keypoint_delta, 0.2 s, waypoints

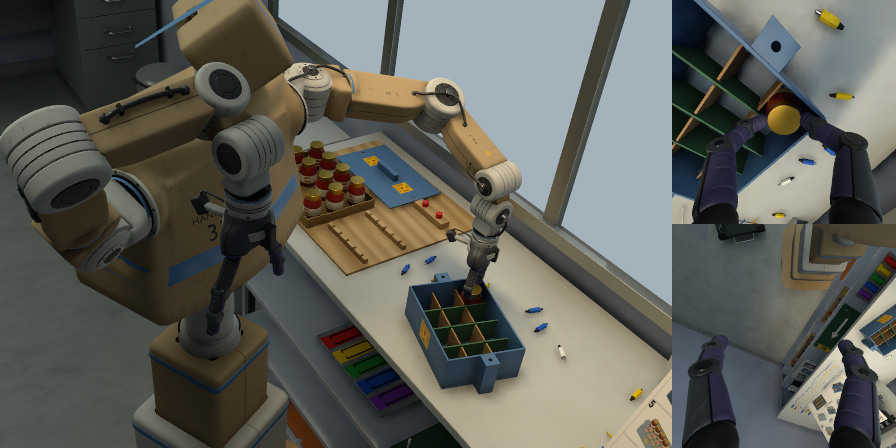R -72 711 786, 0 100 0, 53 0 85, 126, tips 0 -74 146, 0 74 147. L 399 1134 1314, 3 100 5, 50 -6 87, 34, tips 0 25 145, 0 -25 146. Base. Camera 1222, 4 59 80, 100 -7 0

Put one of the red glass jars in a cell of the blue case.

R500500500500500500500500500 L499502501494502486509500512t500484494i500525491 B500500500
